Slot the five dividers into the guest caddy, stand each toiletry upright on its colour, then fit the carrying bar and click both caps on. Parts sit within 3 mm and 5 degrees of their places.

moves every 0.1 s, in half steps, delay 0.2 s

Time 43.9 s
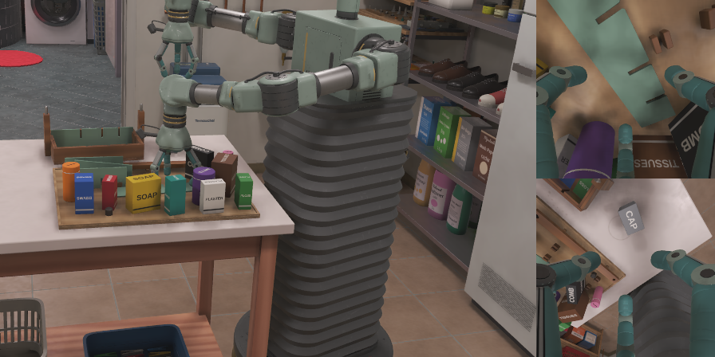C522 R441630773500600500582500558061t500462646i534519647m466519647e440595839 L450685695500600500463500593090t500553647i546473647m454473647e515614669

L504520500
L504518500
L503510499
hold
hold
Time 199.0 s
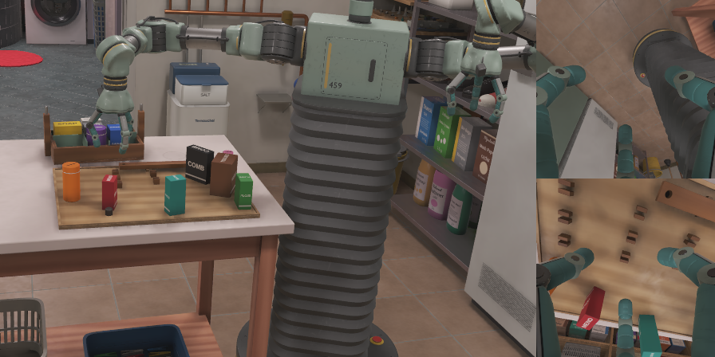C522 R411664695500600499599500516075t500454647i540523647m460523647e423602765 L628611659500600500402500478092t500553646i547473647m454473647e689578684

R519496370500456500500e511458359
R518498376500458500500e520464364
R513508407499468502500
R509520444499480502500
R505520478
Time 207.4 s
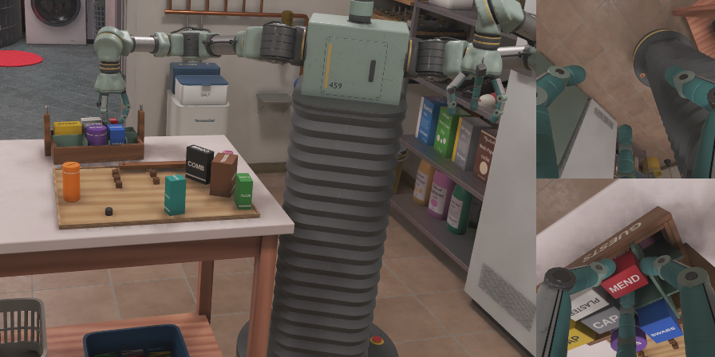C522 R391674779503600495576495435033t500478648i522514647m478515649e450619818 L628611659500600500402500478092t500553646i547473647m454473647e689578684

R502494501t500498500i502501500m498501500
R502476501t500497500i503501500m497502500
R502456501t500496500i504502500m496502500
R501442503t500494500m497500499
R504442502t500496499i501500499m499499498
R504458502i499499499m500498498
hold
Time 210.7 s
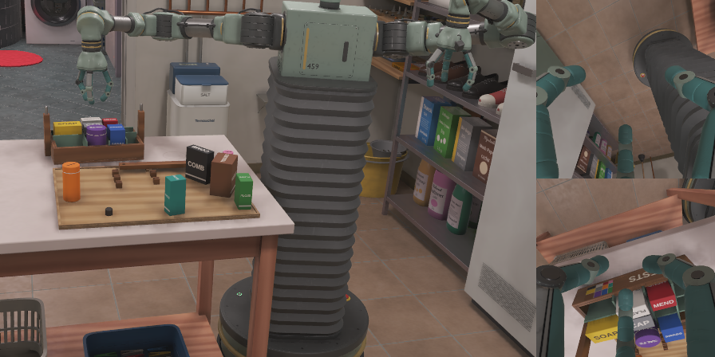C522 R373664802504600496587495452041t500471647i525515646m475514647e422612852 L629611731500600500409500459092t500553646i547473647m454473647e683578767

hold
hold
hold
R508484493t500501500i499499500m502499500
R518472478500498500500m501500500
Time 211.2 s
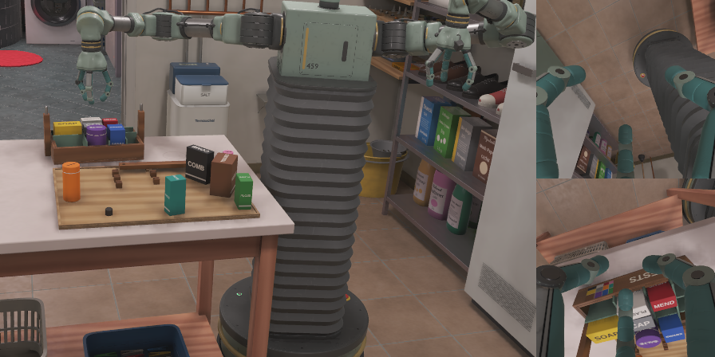C522 R373664801504600496587495452041t500471647i525515646m475514647e421612852 L629611730500600500409500459092t500553646i547473647m454473647e683578767

R538472445501494503500
R555484421501490503500
R568496400501488503500e478516459
R573500396502488501500e477518454
R575500397502488501500e474518446
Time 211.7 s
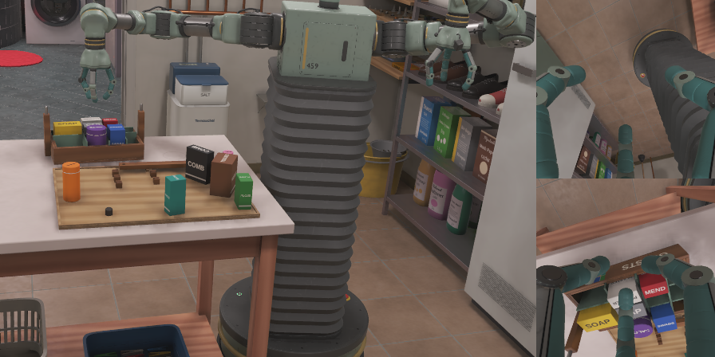C522 R380660791503600497589496455039t500472647i524514646m476514647e419611848 L629611730500600500409500459092t500553646i547473647m454473647e683578767

R577500400502488501500
R580500404500488500500
R583500406500486500500
R587500408499486502500
R590500410501488503500e475504419
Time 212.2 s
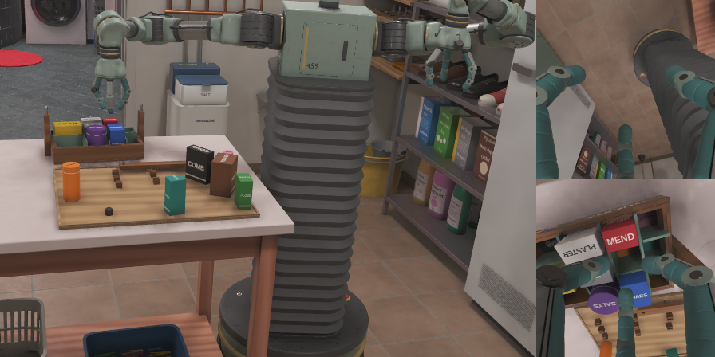C522 R397661768502600499593498463039t500472646i524514646m476514647e413614835 L629611730500600500409500459092t500553646i547473647m454473647e683578767

R593500413501488503500e477502411
R596500417500488500500
R600500422500486500500
R603500428500486500500
R609498435500486500500
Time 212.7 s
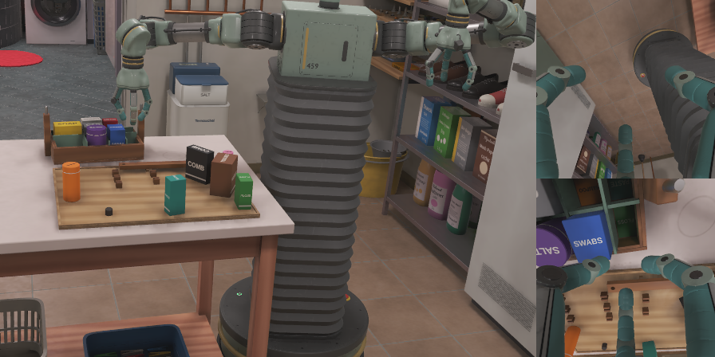C522 R417662748500600500596500473039t500472646i524514646m476514647e408613815 L629611730500600500409500459092t500553646i547473647m454473647e683578767

R612500441500488500500
R615500452500488500500
R620500461500488500500
R624500470499488497500
R627500474499488497500
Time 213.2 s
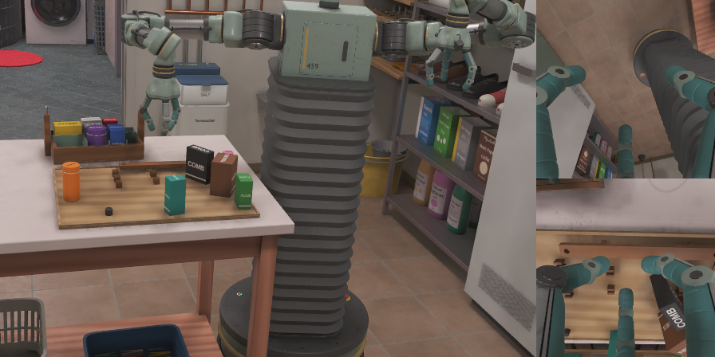C522 R441662734499600500599501483039t500472646i524514646m476514647e407602793 L629611730500600500409500459092t500553646i547473647m454473647e683578767

R628500477499488497500
R627500478499488497500
R625500478499488497500
R618502478500490500500
R589512486500492500500e554484402
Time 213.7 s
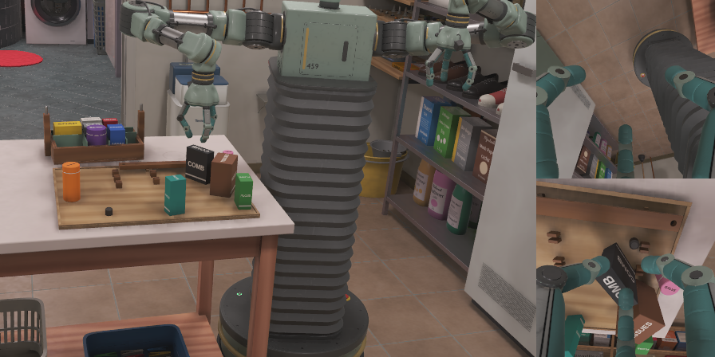C522 R469663728500600500600500492039t500472646i524514646m476514647e414592766 L629611730500600500409500459092t500553646i547473647m454473647e683578767

R556524493e538496436
R523520499499498497500
hold
R499500502
hold
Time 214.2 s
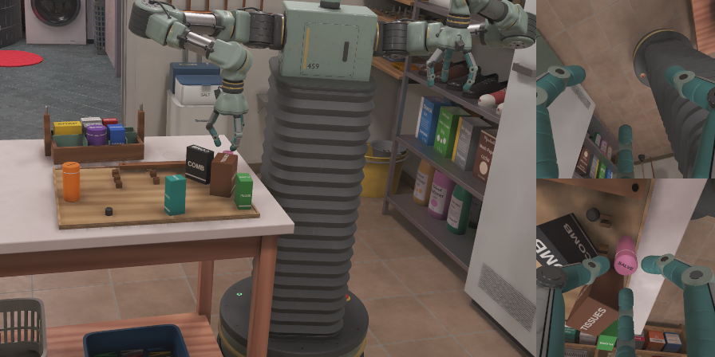C522 R485667725500600500600500497039t500472646i524514646m476514647e422590752 L630612730500600500409500459092t500553646i547473647m454473647e683578767

hold
hold
hold
R499510502
R497524501
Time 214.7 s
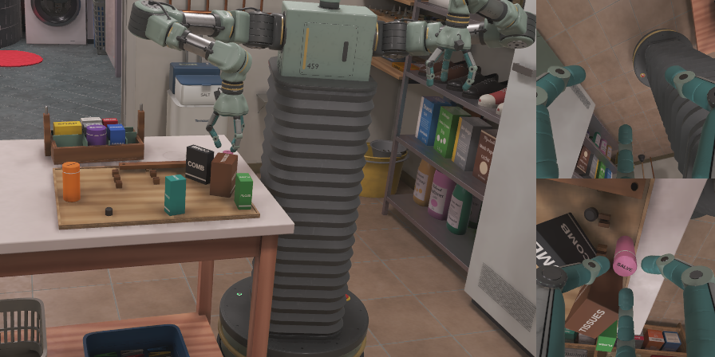C522 R485667725500600500600500497039t500472646i524514646m476514647e422590752 L630611730500600500409500459092t500553646i547473647m454473647e683578767

R497534501
R499534502
R501522503
R501510503
hold
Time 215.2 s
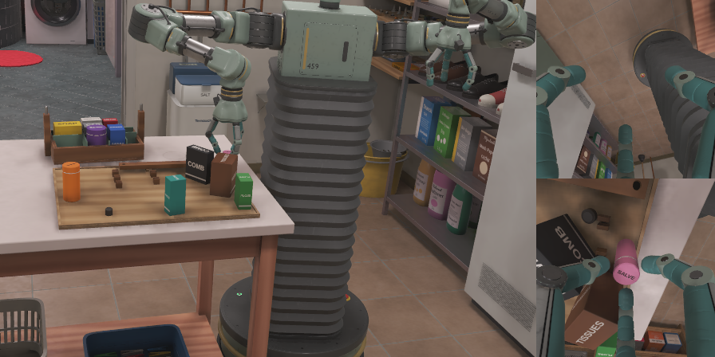C522 R484673725500600500600500497039t500472646i524514646m476514647e422593751 L630611730500600500409500459092t500553646i547473647m454473647e683578767

hold
hold
Rt500505500i496498500m504497500
hold
Rt500505500i496498500m505497500
Rt500505500i496498500m505497500
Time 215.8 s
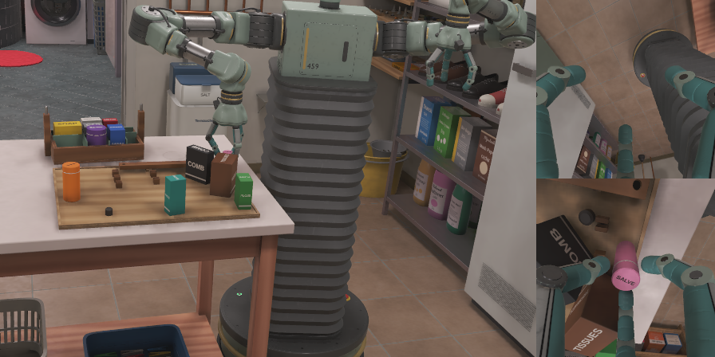C522 R484674725500600500600500497035t500475647i522513646m478513647e422594751 L630611730500600500409500459092t500553646i547473647m454473647e683578767

Rt500505500i496498500m505497500
Rt500500499i500499500m505497500
Rt500503498i496497498m504497497
Rt500507497i492495496m508495495
Ri491496496m507496496
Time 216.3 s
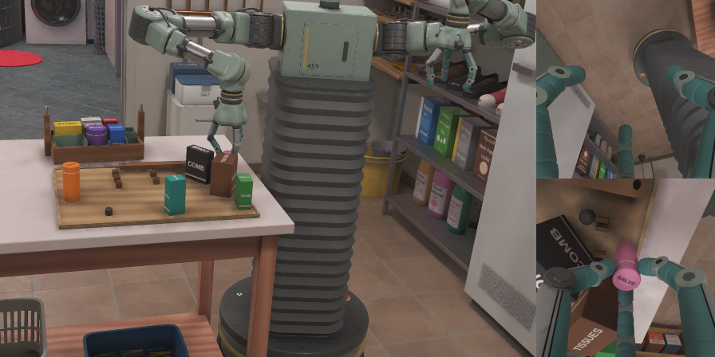C522 R484674725500600500600500497027t500478647i520511647m483510648e422593751 L630611730500600500409500459092t500553646i547473647m454473647e683578767

hold
Rt500506498
hold
Ri493495497
hold
hold
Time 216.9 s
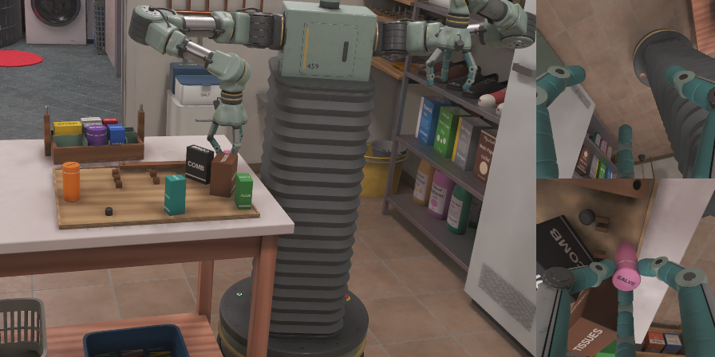C522 R484674725500600500600500497025t500480646i519511646m483510646e422594751 L630611730500600500409500459092t500553646i547473647m454473647e683578767

R499474502
R496448503
R487420507500502500500
R473406513500504500500
R449406523500510500500e466470568
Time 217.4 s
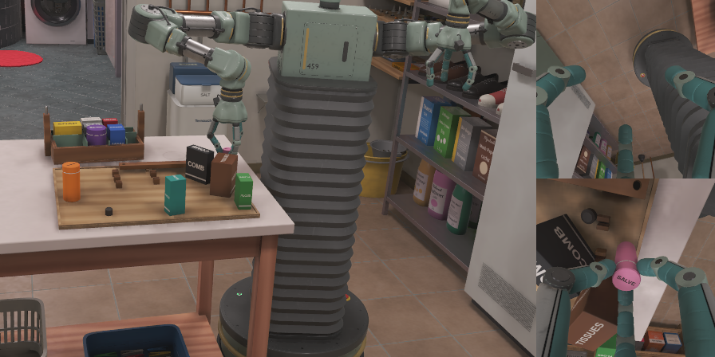C522 R484669725500600500600500497025t500480646i519511646m483510646e421591754 L630611730500600500409500459092t500553646i547473647m454473647e683578767

R428414530500514500500t500507497i491494496m509495496
R407434539500518500500t500508496i490494495m510495495
R394450543500520500500i489493495m510494495
R386462549499520502500t500508497
R384468552501522503500
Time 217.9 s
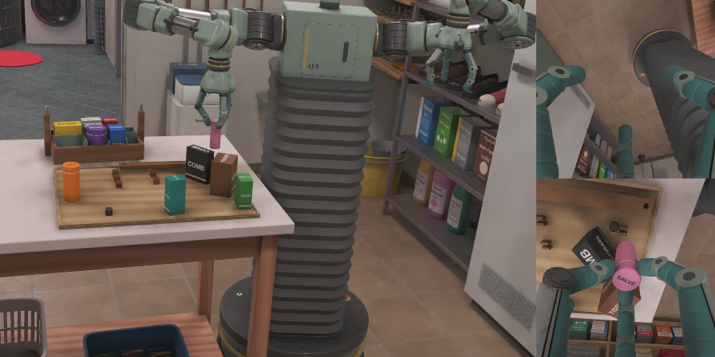C522 R470650730501600500599499488024t500480646i519511646m484510646e411590775 L630611730500600500409500459092t500553646i547473647m454473647e683578767

R387468556501522503500
R389468561502524501500
R391468565502524501500
R393470570502524501500e502538596
R396470577501524503500e506510600
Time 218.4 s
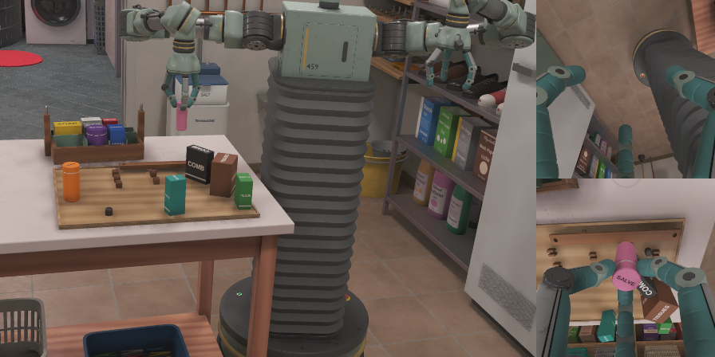C522 R445643742501600499596499471024t500480646i518511646m483509646e407607800 L629611730500600500409500459092t500553646i547473647m454473647e683578767

R400468583501522503500e509482611
R404466587501522503500e515464614
R410466593501522503500e522450613
R414468595501522503500e529442612 Le497500496
R418472595501522503500e536436607 Le499500497
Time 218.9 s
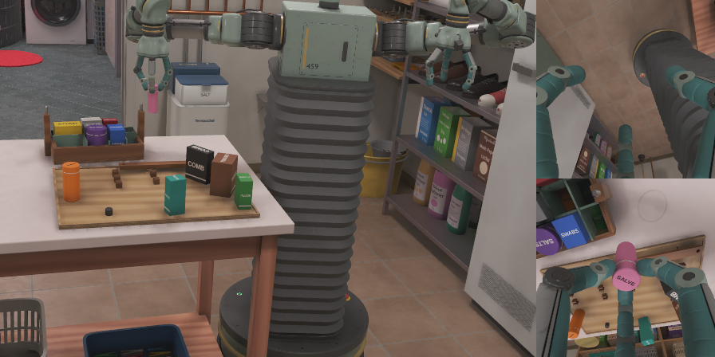C522 R422637759502600500589498455024t500480646i518511646m483509646e409605826 L629611730500600500409500459092t500553646i547473647m454473647e683578767

R426488590501522503500e539446593
R435510581501520503500e536476578
R450536562501514503500
R466556543500508500500
R481566524500504500500
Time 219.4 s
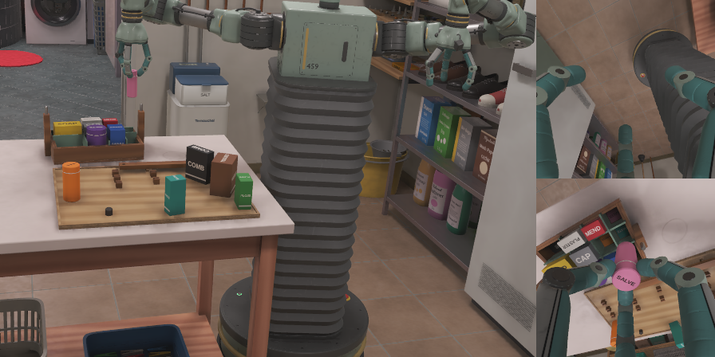C522 R405635778500600500581500441024t500480646i518511646m483509646e417597846 L629611730500600500409500459092t500553646i547473647m454473647e683578767

R492566511
R498560504
R501550503
R503530504
R503512504
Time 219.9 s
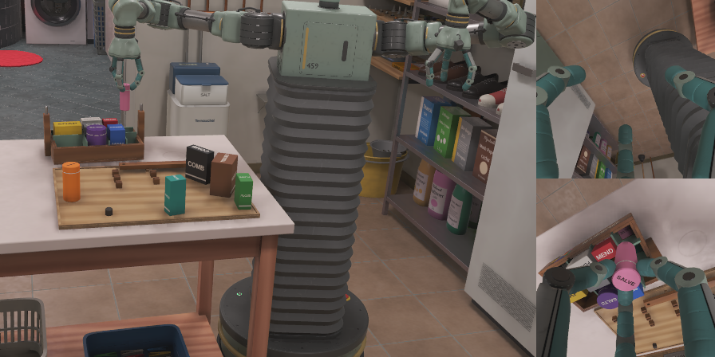C522 R401650782501600500579500439024t500480646i518511646m483509646e419604849 L629611730500600500409500459092t500553646i547473647m454473647e683578767

hold
hold
hold
R502508501502502501500e496508491
R501522498506502501500e494514490
R501536498i490492495m510496495
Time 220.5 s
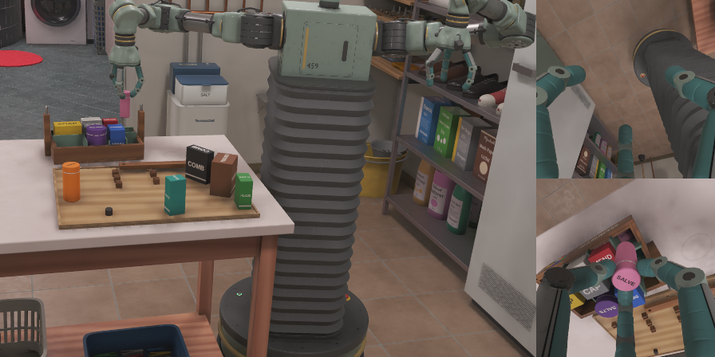C522 R401653783500600500579500439024t500480646i518511646m483509646e419605850 L629611730500600500409500459092t500553646i547473647m454473647e683578767

R500538500
R501542503
R503544504
R503550504
R502558501
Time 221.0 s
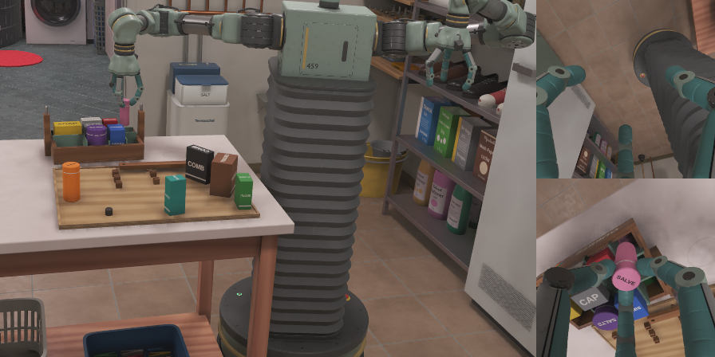C522 R401661782500600503578502438024t500480646i519510646m484510646e419610848 L629611730500600500409500459092t500553646i547473647m454473647e683578767

R502558501i489493495m509495496
R502550501e504530497
R501530503e504524500
R501514503
hold
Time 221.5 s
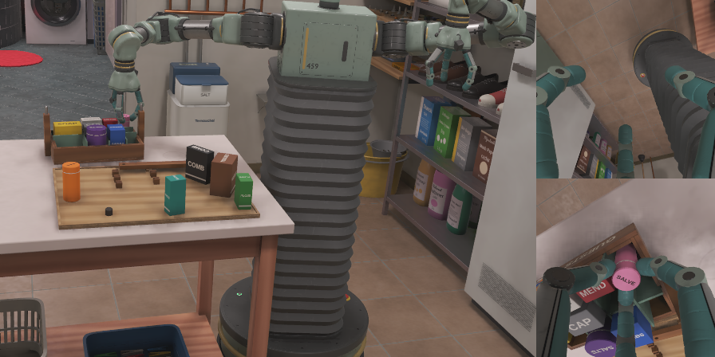C522 R401673782500600503578502438024t500480646i519510646m484510646e420616848 L629611730500600500409500459092t500553646i547473647m454473647e683578767

R501502503
hold
Rt500507497i492495496m506496497
Rt500502499i497498499m502499499
R501504503t500499500i501500500m499500500
R501502503t500498500i502501500m498501500
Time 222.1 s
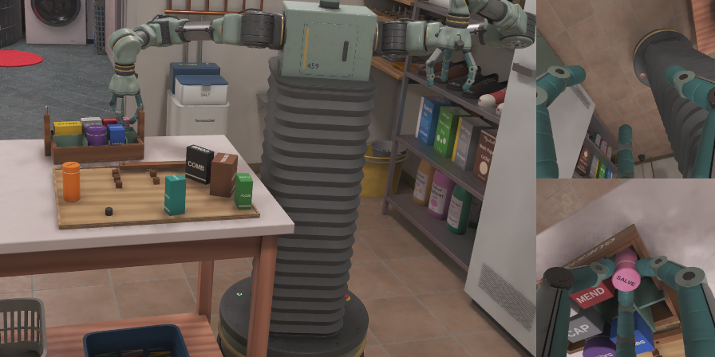C522 R401674782500600503578502438025t500479646i519510646m483510646e420616848 L630611730500600500409500459092t500553646i547473647m454473647e683578767

R501496503t500497500i503502500m497502500
R501476503t500496500i503502500m496502500
R505452498500498500500t500488500i510506500m489506500
R526444477500486500500t500481500i516510500m483510500
R552452453500472500500t500481500i516510500m482510500
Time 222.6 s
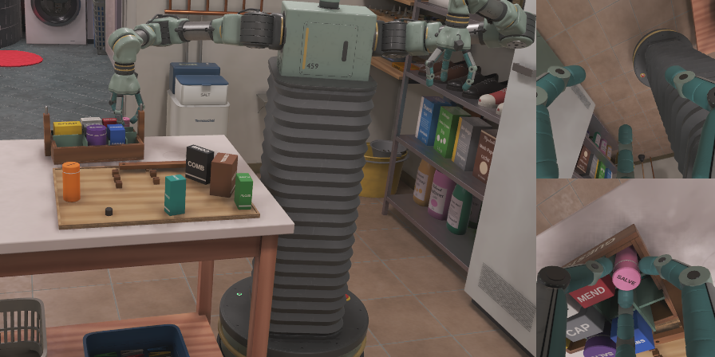C522 R401671782500600503579502438038t500472646i524513646m478513646e420614848 L629611730500600500409500459092t500553646i547473647m454473647e683578767

R572470432498460499500
R579482422498456499500i505503500m494504500e467496430
R581490418499454497500e465500421
R583490419499454497500e465496407
R582490421499454497500e468492402
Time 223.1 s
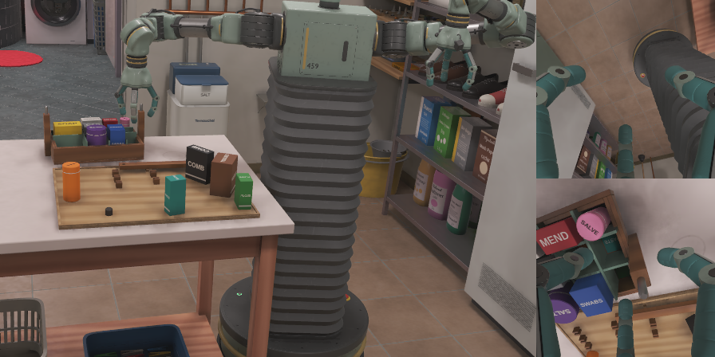C522 R415665768500600502593501462076t500454646i540523646m460523646e413611837 L629611730500600500409500459092t500553646i547473647m454473647e683578767

R583490419498454499500
R583490419498454499500
R585492420498454499500
R585492420499456497500
R583492419498456499500
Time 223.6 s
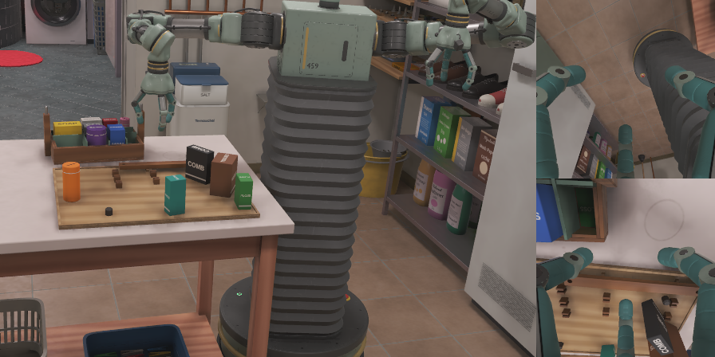C522 R434663749500600502600501497076t500454646i540523646m460523646e407607813 L629611730500600500409500459092t500553646i547473647m454473647e683578767

R581490418498454499500
R583490419498454499500
R583490419499454497500
R582492421499454497500
R583492419498454499500
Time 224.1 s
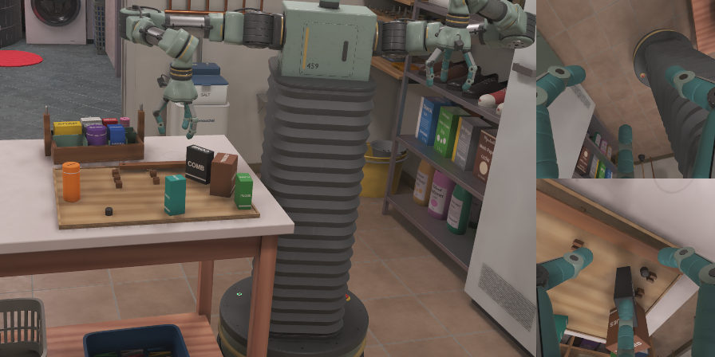C522 R452662731500600502595500532076t500454646i540523646m460523646e408599784 L629611730500600500409500459092t500553646i547473647m454473647e683578767

R583490419498454499500e546466377
R583490419498454499500
R581490418498454499500
R582490421498454499500
R582490421498454499500
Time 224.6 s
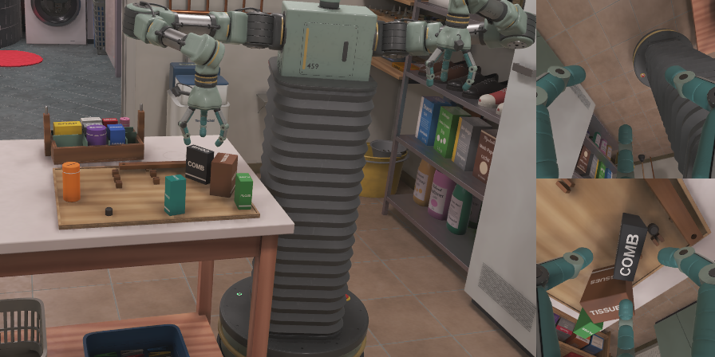C522 R471661712500600501578499563076t500454646i540523646m460523646e418592758 L629611730500600500409500459092t500553646i547473647m454473647e683578767

R582490421498456499500
R583492419498454499500
R583492419498454499500
R580494420498454499500
R576504425498458499500
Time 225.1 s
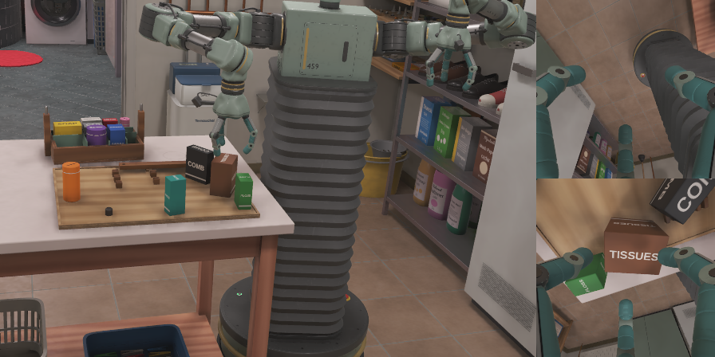C522 R489659694500600501551499586076t500454646i540523646m460523646e435589737 L630611730500600500409500459092t500553646i547473647m454473647e683578767

R568516434498462499500
R546534456498474499500
R522544480e530524477
R504534497e512518490
R496516503e504506497
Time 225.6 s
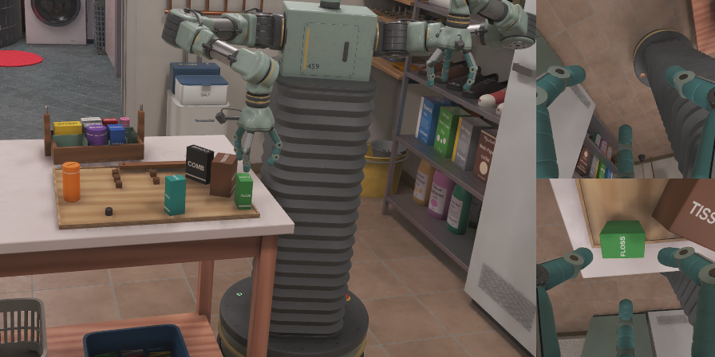C522 R502664681500600501527499596076t500454646i540523646m460523646e450591726 L630612730500600500409500459092t500553646i547473647m454473647e683578767

R496502503
hold
hold
hold
hold
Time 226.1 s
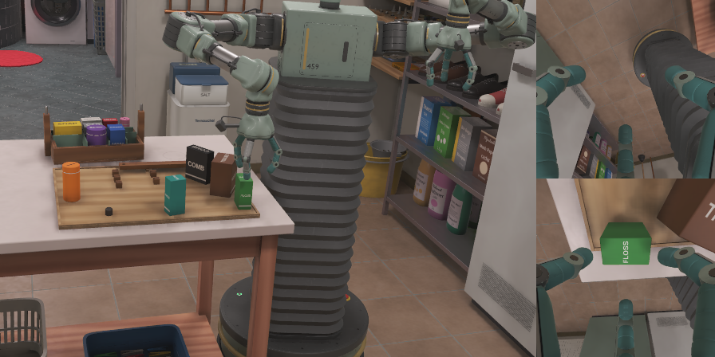C522 R502667681500600501528499596076t500454646i540523646m460523646e450591725 L630611730500600500409500459092t500553646i547473647m454473647e683578767

hold
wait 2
R498512504
R498526504
R498536504
R498532504
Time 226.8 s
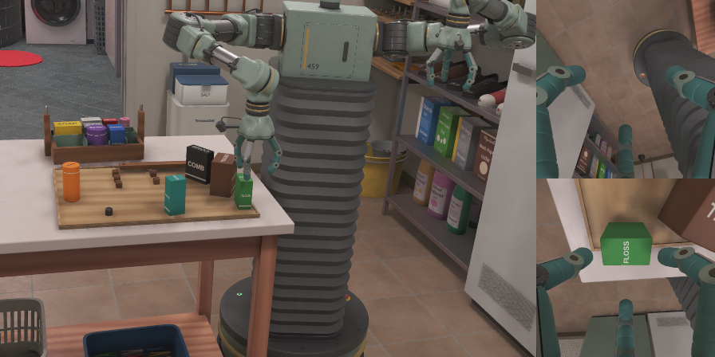C522 R502669681500600501528500596076t500454646i540523646m460523646e450592725 L630611730500600500409500459092t500553646i547473647m454473647e683578767

R500522504
hold
hold
R499498502
hold
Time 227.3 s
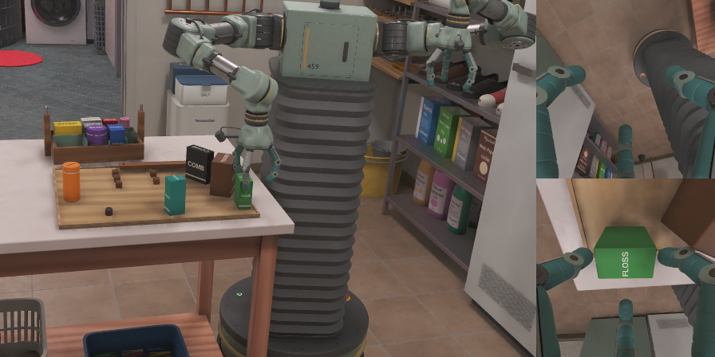C522 R502674681500600500528500596076t500454646i540523646m460523646e450595725 L630611730500600500409500459092t500553646i547473647m454473647e683578767

Rt500505500i497498500m502498500
hold
Rt500505500
Rt500504500i497499500
Rt500504500i497499500
Rt500504500i497499500
Rt500504501i498498501
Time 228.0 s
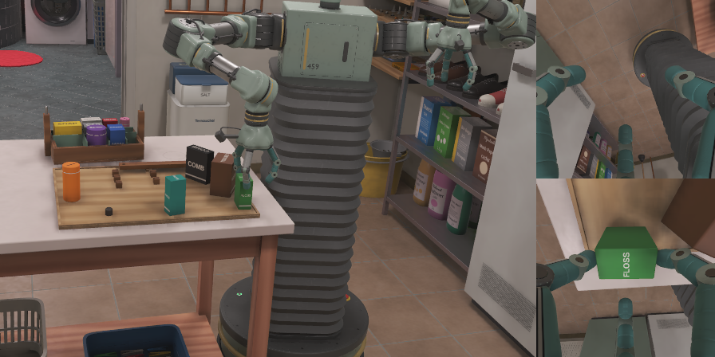C522 R502674681500600501528500596067t500461647i536521646m462522646e450595725 L630611730500600500409500459092t500553646i547473647m454473647e683578767

hold
Rt500504500
Rt500507499
Rt500508498
Rt500508498
hold
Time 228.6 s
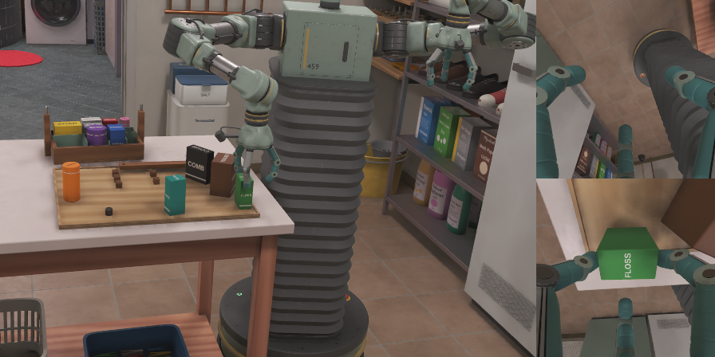C522 R502674681500600500528500596065t500464647i536522648m462522646e450595725 L630611730500600500409500459092t500553646i547473647m454473647e683578767

hold
R498474504
R498448504
R499416502498500499500
R500400504
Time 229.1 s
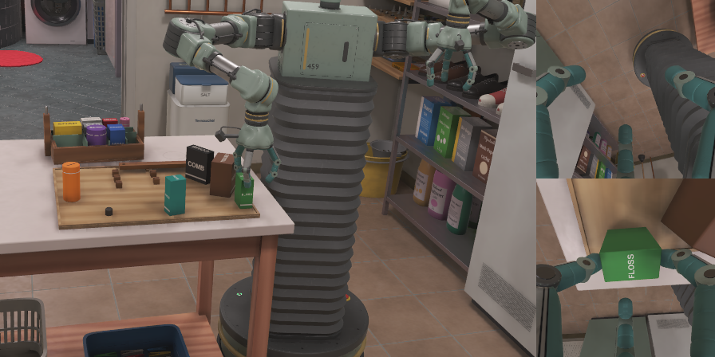C522 R502672681500600501528499596065t500467647i538524648m462522646e450593725 L630611730500600500409500459092t500553646i547473647m454473647e683578767

R496390507
R488390514
R468402531500498500500
R446420551
R423452573500496500500
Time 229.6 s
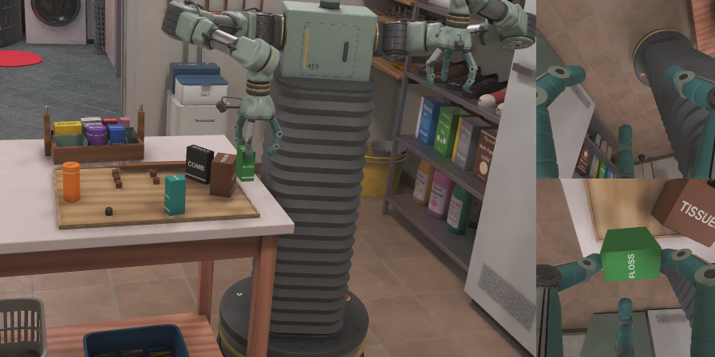C522 R501650682500600500528500596065t500467647i538524648m462522646e447581729 L630611730500600500409500459092t500553646i547473647m454473647e683578767

R410478586500496500500
R401496593502494501500
R401502593
R403504594502496501500
R404506592500496500500
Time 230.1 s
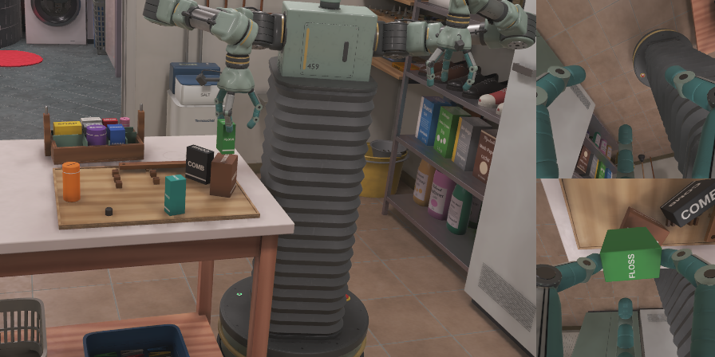C522 R483642698500600499525500597065t500467647i538524648m462522646e428580748 L630611730500600500409500459092t500553646i547473647m454473647e683578767

R404504592500496500500
R403504594502496501500
R403502594502494501500
R403504594
R404504592500494500500
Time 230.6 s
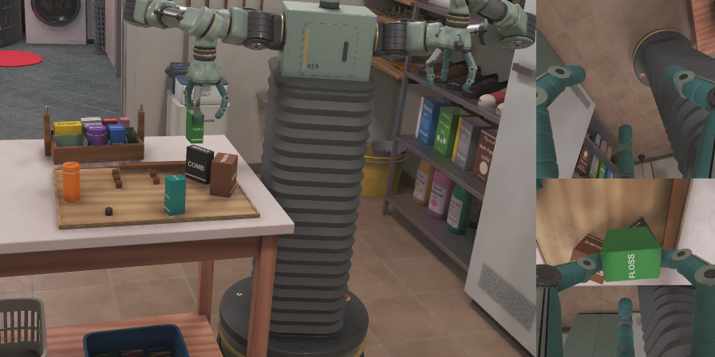C522 R461644719500600500522500598065t500467647i538524648m462522646e412589774 L629611730500600500409500459092t500553646i547473647m454473647e683578767

R404504592
R404504592502496501500
R404504592501496503500
R403504594501496503500
R403502594501496503500e510520618
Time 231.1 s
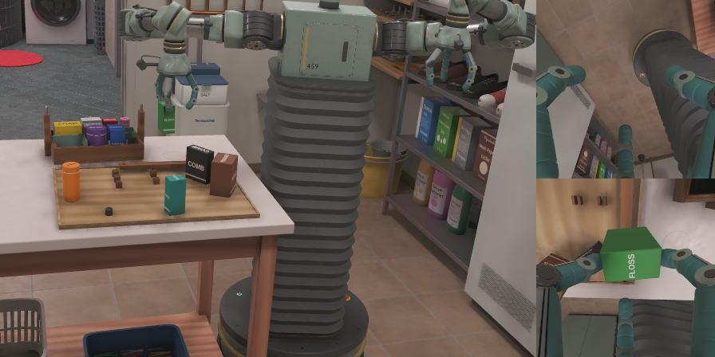C522 R439645739501600500518500598065t500467647i538524648m462522646e407607801 L629611730500600500409500459092t500553646i547473647m454473647e683578767

R404502592502496501500e515490618
R409502588501494503500e518474611
R432514564
R462526539
R485522515
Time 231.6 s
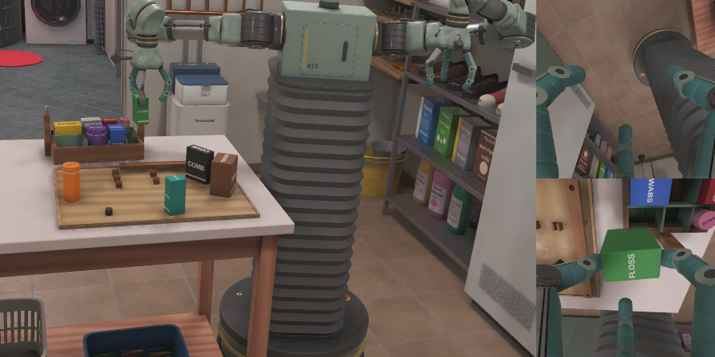C522 R418647759501600500514500599065t500467647i538524648m462522646e410608827 L629611730500600500409500459092t500553646i547473647m454473647e683578767

hold
hold
hold
hold
hold
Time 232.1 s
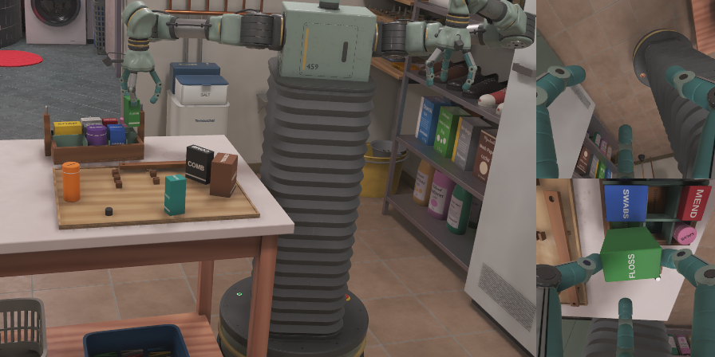C522 R415651761500600500514500599065t500467647i538524648m462522646e411609830 L629611730500600500409500459092t500553646i547473647m454473647e683578767

R501498503
R502500501502502501500
R502502496504506502500
R504504493505510503500
R504504493506512501500
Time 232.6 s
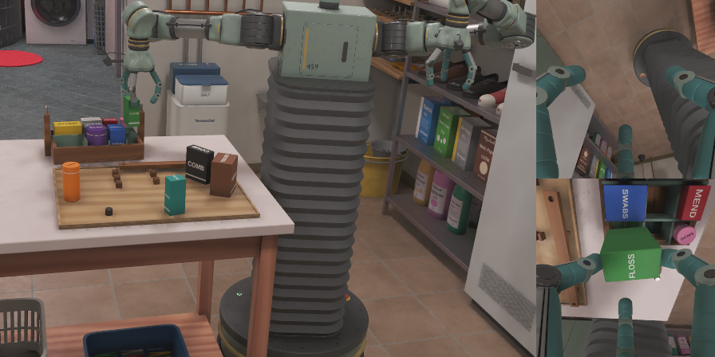C522 R415651761500600500514500599065t500467647i538524648m462522646e410609829 L629611730500600500409500459092t500553646i547473647m454473647e683578767

R503516495506510501500
R502536496
R503548499
R502548501e504524502
R501548503
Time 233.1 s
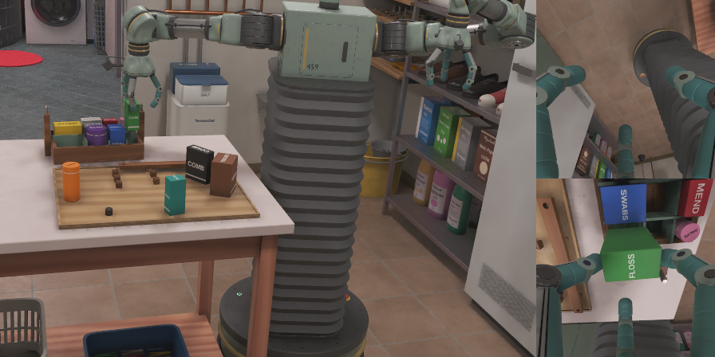C522 R415656760499600505521496598065t500467647i538524648m462522646e410610826 L629611730500600500409500459092t500553646i547473647m454473647e683578767

R501558503
R501566503
R504564502e504526505
R504548502e504524502
R502526501
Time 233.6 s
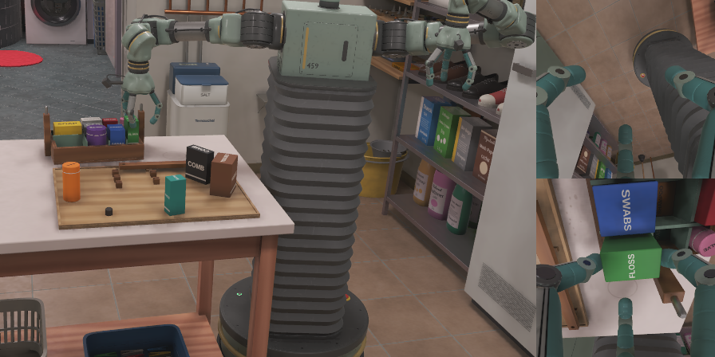C522 R415669760499600505521495598065t500467647i538524648m462522646e411615827 L629611730500600500409500459092t500553646i547473647m454473647e683578767

R501508503
hold
hold
hold
Rt500501500i498497500
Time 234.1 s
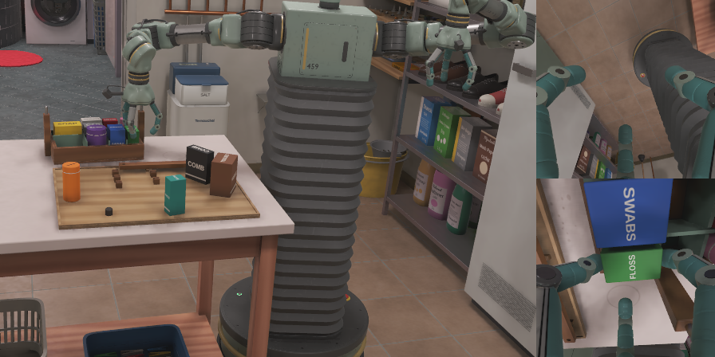C522 R415674760499600504521496598065t500468646i538524648m462522646e411617827 L629611730500600500409500459092t500553646i547473647m454473647e683578767

R501500503t500499500i500500501
Rt500498500i501501500m499501500
R501496503t500497500i502501500m497502500
R501476503t500496500i503502499m496502500
R505454498t500490500i506502499m494503500
R527444478t500490500i503500499m497502500
R553450455i499498499m501500500
